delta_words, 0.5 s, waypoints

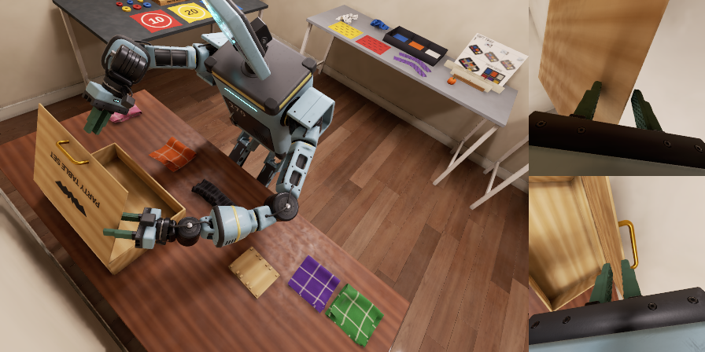R -369 610 599, -44 74 -50, -47 -67 -58, 15. L -286 763 392, -100 -9 -3, 5 -19 -98, 47. Base. Camera 1005, 15 76 63, 98 -19 0

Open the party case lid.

R right 42 down 20 away 32 tipaway 5 tipright 5 L left 11 up 3 near 12 tipaway 3 tipright 3 close 1 B500500500
